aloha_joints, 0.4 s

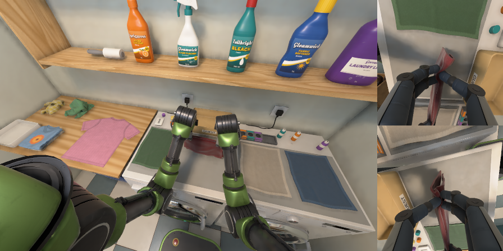R joints -26 25 110 -20 -96 -159, 576 -22 161, 4 1 -100, -100 7 -4, 0, tips 0 -7 141, 12 9 144, -12 8 144. L joints -11 20 118 -10 -96 -170, 577 147 161, 4 0 -100, 100 6 4, 0, tips 0 7 141, 12 -9 144, -12 -8 144. Torso joints 600. Base. Camera 111 22 757, 66 19 -73, 27 -96 0
[-0.188, 0.352, 2.057, -0.168, -1.680, -2.972, 0.00, 0.000, 0.007, 0.141, 0.012, -0.009, 0.144, -0.012, -0.008, 0.144, -0.454, 0.430, 1.926, -0.341, -1.676, -2.770, 0.00, 0.000, -0.007, 0.141, 0.012, 0.009, 0.144, -0.012, 0.008, 0.144, 0.600, 0.000, 0.000, 0.000]

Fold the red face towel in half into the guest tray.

[-0.213, 0.388, 2.105, -0.216, -1.677, -2.958, 0.00, 0.000, -0.015, 0.128, 0.012, 0.011, 0.134, -0.012, 0.011, 0.134, -0.444, 0.461, 1.975, -0.356, -1.664, -2.816, 0.00, 0.000, 0.014, 0.128, 0.012, -0.011, 0.134, -0.012, -0.011, 0.134, 0.600, 0.000, 0.000, 0.000]
